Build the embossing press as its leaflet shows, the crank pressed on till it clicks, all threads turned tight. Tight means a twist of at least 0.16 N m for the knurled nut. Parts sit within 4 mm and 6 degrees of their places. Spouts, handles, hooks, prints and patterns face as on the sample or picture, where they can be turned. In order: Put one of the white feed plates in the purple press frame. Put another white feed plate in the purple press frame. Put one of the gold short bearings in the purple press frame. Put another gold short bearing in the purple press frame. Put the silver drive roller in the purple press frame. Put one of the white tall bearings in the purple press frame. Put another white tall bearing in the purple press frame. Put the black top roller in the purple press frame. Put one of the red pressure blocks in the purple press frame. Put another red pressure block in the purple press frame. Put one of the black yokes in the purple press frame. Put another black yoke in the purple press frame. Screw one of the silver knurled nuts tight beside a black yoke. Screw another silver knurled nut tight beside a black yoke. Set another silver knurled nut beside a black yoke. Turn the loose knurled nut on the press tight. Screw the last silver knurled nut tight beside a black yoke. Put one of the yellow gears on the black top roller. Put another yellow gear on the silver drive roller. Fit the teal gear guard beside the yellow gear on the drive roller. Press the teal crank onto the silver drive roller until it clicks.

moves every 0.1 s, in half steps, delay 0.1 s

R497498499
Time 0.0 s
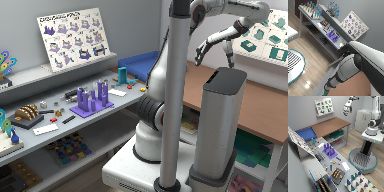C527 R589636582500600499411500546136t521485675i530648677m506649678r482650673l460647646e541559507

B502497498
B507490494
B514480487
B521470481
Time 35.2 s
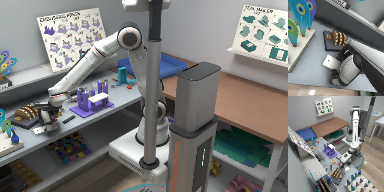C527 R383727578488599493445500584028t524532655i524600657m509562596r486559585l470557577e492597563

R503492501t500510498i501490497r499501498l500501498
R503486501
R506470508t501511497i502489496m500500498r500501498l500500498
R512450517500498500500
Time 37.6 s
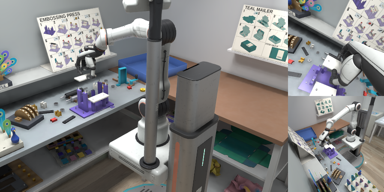C527 R425686649489599489428500570029t523532655i523600657m509564590r485561579l469559572e524593561

R504582505502496499500
R502570499502498499500
R501544497
R501524497
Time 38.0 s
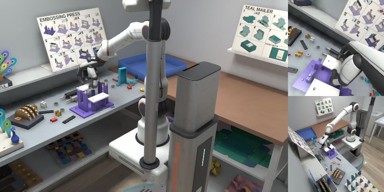C527 R426702651491599489426500568029t523532655i523600657m509564590r485561579l469559572e519592567

R501508497
hold
hold
hold
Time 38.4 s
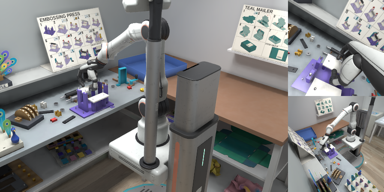C527 R426704650490599490426500568029t523532655i523600657m509564590r485561579l469559572e518592568

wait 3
R501500497
hold
Rt501512497i502487495m500500499
hold
hold
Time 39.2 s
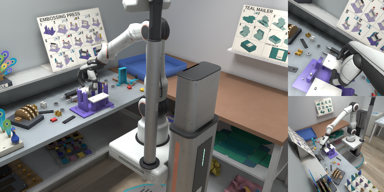C527 R426704650490599490426500568029t523532655i523600657m509564589r485561579l469559572e518592568

R502500499
R504506500
R504510500
R503510501
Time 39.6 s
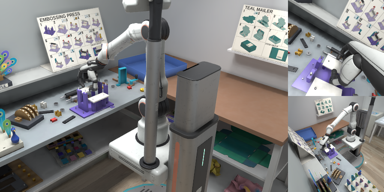C527 R426705650490599490426500568029t523532656i523600657m509564589r485561579l469559572e518592568

R502506499
R502504499
R502506499503500501500
R502508499
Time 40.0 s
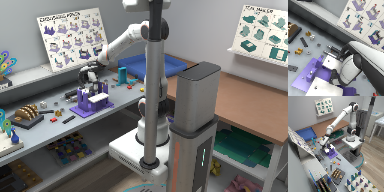C527 R426706650490599490426500568029t523532656i523600657m509564589r485561579l469559572e517592569

R502510499
R503510501
R502508499
R502504499
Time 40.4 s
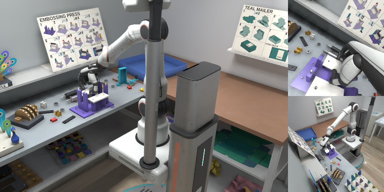C527 R426709650490599491426499568029t523532656i523600657m509564589r485561579l469559572e517592569

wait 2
R502498499t501509498i502491497
R502494499t500503499i500497499l500501500
R503488501t500499501i500501500l500500501
R503482501t499498503l500499500
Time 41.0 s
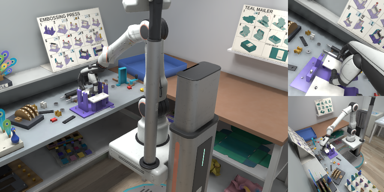C527 R426709650490599491426499568029t523532656i524600657m509564589r485561579l469559572e517592569

R500470500t499497505i499502501l501499500
R499460498t497495510i498505508m500498506r501497504l501499502
R499464498t499496507m500497510r500498504l501499505
R502474499t499499503i499504507m500497511r500497509l502496506
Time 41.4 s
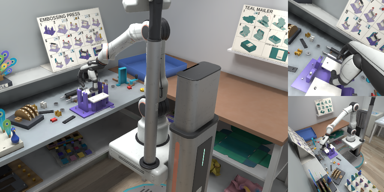C527 R426703650490599491426499568034t522528662i522603660m509563590r486560580l468558573e519592567

R503484501m500500509r500500506l501498507
Rm500501506r500499504
R500500500t500499500m500501504r500500503l500501504
Rr500500503l501500503
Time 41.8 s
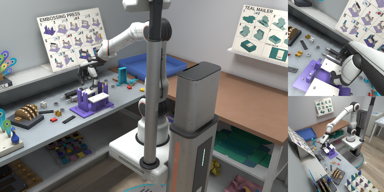C527 R426699650490599491426499568036t521527666i521607667m509561603r486558589l469556581e520592565

Rr500500503
Rt501495503i501505504m500500506r500499502
Rt504484509i503519510m499502529
Rt501473511i505527510m498531558r500499501
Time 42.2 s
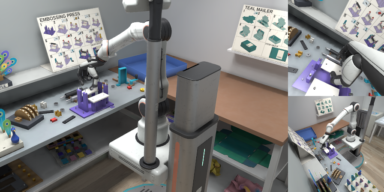C527 R426699650490599491426499568039t521525667i522609669m509562607r486558592l470556584e520592566

Rt499469506i507532504m499577561r500500501
Rt499478501i508517501m502572537l500500501
Rt500487498i507506500m502550509
Rt499495499i504503500m501520500
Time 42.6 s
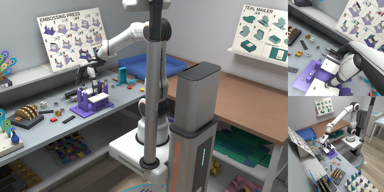C527 R426699650490599491426499568127t522489677i530646677m508629678r486557593l470556584e520592566

hold
hold
R497492493t500504501i500498500m500497499
R491486484t500510501i500492500m500491499
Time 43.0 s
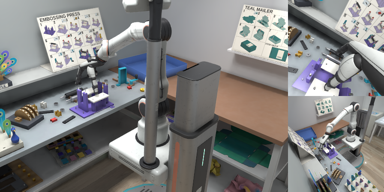C527 R426699650490599491426499568136t521484675i533646678m509648678r486557594l469556585e520592566

R485480476t500514501i500491500m500488500
R481476471500502500500t500513500i501493498m500487500
R478468466498504501500t500512500i501492499m500487500
R474466461498506501500t500513500i500489500m500488500
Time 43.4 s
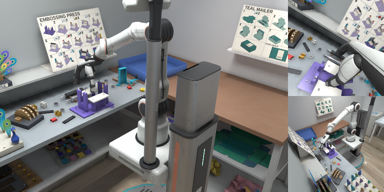C527 R423696646490599491427499568114t522499677i533635678m509635678r486557594l469556585e522592563

R476474461499514503500t500513500i500487500m500488500
R476480461499522503500t500512500i500488500m500488500
R478486462497526503500t500510500i500488500m500488500
R478490466498526505500t500510500i500488500m500488500
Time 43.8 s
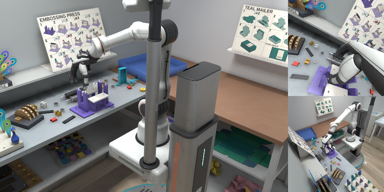C527 R417690638488599491434498575082t521515677i534620678m509619678r486557594l469556585e526593560

R480496470500528504500t500509500i500488500m500488500
R481496471500530504500t500509500i500488500m500489500
R482498469501532506500t500509500i500488500m500489500
R481500467501534506500t500509500i500489500m500490500
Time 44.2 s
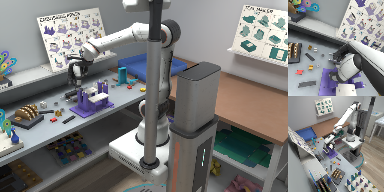C527 R412689631483598494452497587055t521527677i534604678m509603678r486557594l469556585e529593560

R478504466500536504500t500510500i500495500m500496500
R479508468500536504500t500499500i500499500
R480512470501536506500t500504499i500496499m500497499r500500499l501500499
R482516471501536506500t500503500i500498500m500498500r500500501l501500500
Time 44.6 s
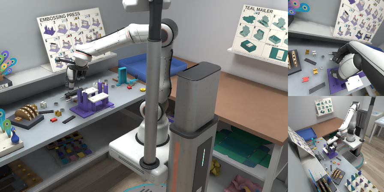C527 R408689624478597500477494597036t522537677i534594678m509595678r486557594l469556585e527593563

R484524474502536504500t500505499m500499500r500500499l500500499
R485530476502536504500t500499501r500500501l500500501
R486532478502536505500t500501500i500499500r499500500l501500500
R488534479504536505500t500508498i499496499m500497499r500500498l501500498
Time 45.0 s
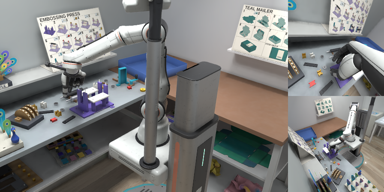C527 R404694618475596509504492600032t522540676i534593678m509593677r486557593l470556584e516592566

R487536477503536503500t500502500i499500500m500499500r501500500l501500500
R487538477502536504500i500502501r500500501l500500501
R488536479502536504500i501502500l500500501
R488536479503536503500
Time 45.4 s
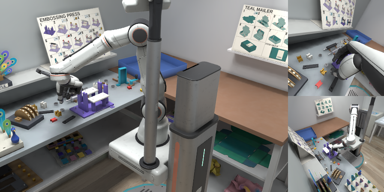C527 R401701614475595519531489594028t521542676i533592678m509592677r486557594l470555584e501594566

R486534480503532503500t500499500
R487532486503528501500
R490528492503522501500
R491524495501516502500
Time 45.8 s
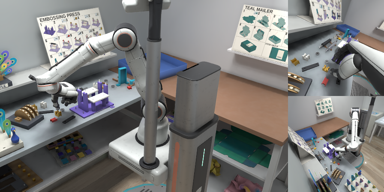C527 R398709610479594528554487583030t521540677i534592678m509592677r486557594l470555585e485599564

R493516499501510502500
R496512500
R498506501498502501500
hold
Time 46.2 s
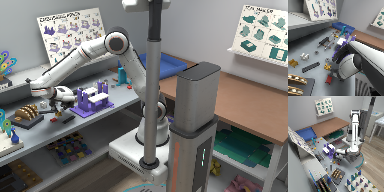C527 R396713610481593531561487578030t521540677i534592678m509592677r486557594l470555585e478603564

hold
hold
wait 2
R503498503
hold
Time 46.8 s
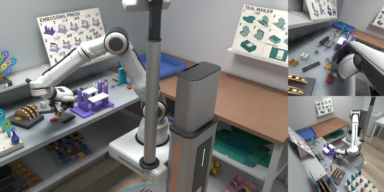C527 R396713610481593530562487578030t521540677i534592678m509592677r486557594l470555585e478603564

hold
hold
R498506505
R492514512
R486522522503500501500
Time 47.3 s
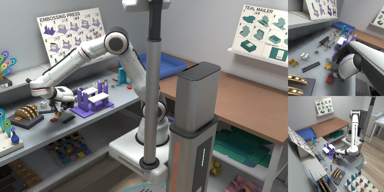C527 R395714611481593530562488578030t521540677i534592678m509592677r486557594l470555585e478603564

R483528525
R485528520
R491524513t500503500i500499500m500498500
R496514506t500505500i500497500m500496500
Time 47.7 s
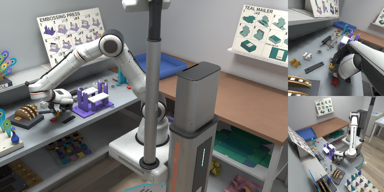C527 R392720615481593531562487577030t521540677i534592678m509592677r486557594l470556585e472606566

R501506502t500505500
Rt500504500i500496500m500496500
R503500501t500504500i500496500m500496500
Rt500504500m500496500
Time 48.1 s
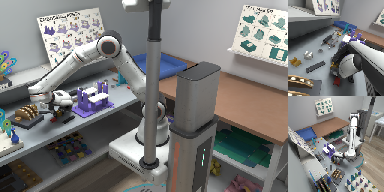C527 R391722616481593531562487577021t521546677i534589678m508588677r486557594l470556585e470607566

Rt500501500i500496500m500496500
Rt500503499i499499500m500499500r500500499
Rt501510497i499497499m500497498r500501496l500500497
Rt501517495i498494498m500495497r500500496l501500496
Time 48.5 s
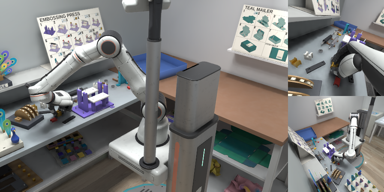C527 R391722616480593531562487577017t522546677i534586678m509584678r486557594l470556585e471607566

R502494499t501517495m500494497r500500496l501501496
R504486500t501516495i499492497m500493497r500500496l501501496
R508468503500502500500m500492497r500501496
R515452509r500501496l501501497
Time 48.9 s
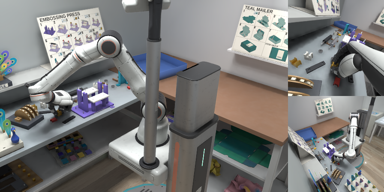C527 R391721616480593531562487578014t521549676i533586678m509585677r486557588l470556580e471607566

R524432515500502500500i499493498r500501496l500501497
R534416522500502500500
R538406525500504500500r500501496l500501497
R540404526
